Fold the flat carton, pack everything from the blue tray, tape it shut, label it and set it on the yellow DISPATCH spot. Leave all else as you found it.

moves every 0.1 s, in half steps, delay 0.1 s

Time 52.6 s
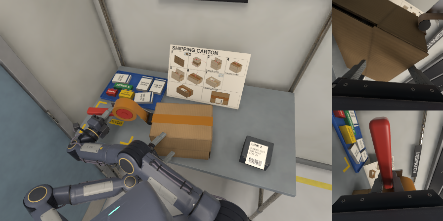C552 R419688400551501586503400500022e457657325 L481704362565507576477407529110e369684300

R514534501500502498500
R516506500502502511500
R519466498503500523500
R523442499503500531500
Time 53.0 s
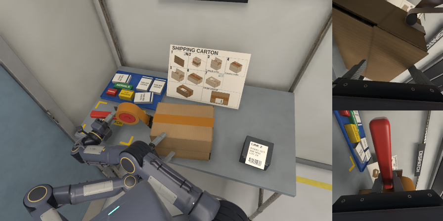C552 R420694400551503586507400499022e458660326 L482704362565508575478407529110e369684300

R525440497505502534500
R529444496505502532500
R531446497505500532500 L498512500492500500500
R536448496505500534500
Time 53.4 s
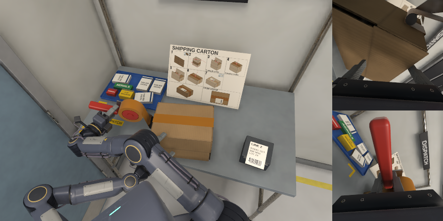C552 R425682400549513586533406496022e466645329 L482704362565508575478407528110e369684300

R538452494505500534500
R543454493505502534500e560450515
R544456493505502534500
R546460494505500534500
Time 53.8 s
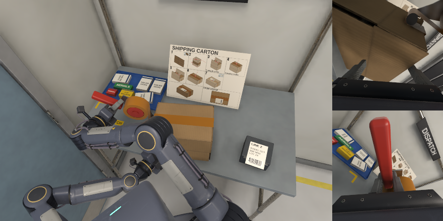C552 R432672399544523587558419492022e478631332 L482704362566508575478407529110e369684299

R549464492505500534500
R551468491505502534500
R551468491505502534500
R523460497503500523500
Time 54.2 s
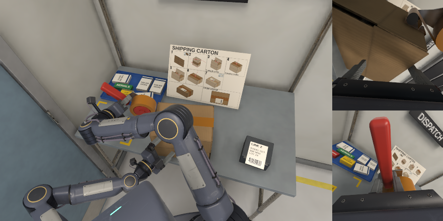C552 R442664397536531588579439489022e494620332 L482704362566508575478407529110e369684299

R487446501500500510500
R473432502501500506500
R482426500503500507500 L498510502
R494420499503500507500e505488489 L498496502
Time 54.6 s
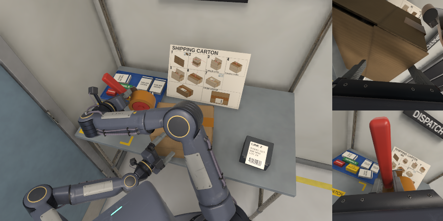C552 R442654398532535588586451488022e498616330 L482704362566508575478407529110e369684299

R497422497503500507500 L496476499
R500448500 L470468479
R501478496 L437476453
R499494496 L410486452
